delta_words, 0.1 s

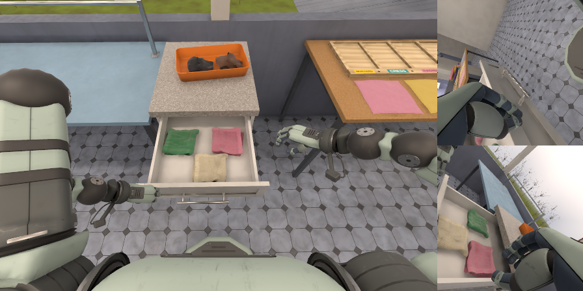R 201 475 297, -23 96 18, -75 -29 59, 22, tips 13 23 104, 17 57 105, 3 57 105, -10 57 102. L -229 630 187, 0 97 25, -100 0 0, 0, tips 12 -38 103, 18 -45 106, 3 -41 105, -10 -42 102. Base. Head 0 57. Camera 1475, 0 84 54, 100 0 0

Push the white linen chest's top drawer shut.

R right 0 tipaway 0 open 1t500500500i500500500m500500500r500500500 L right 2 down 14 away 1 tipaway 0 open 1t499499500i500502500m500500500r500500500 B500500500
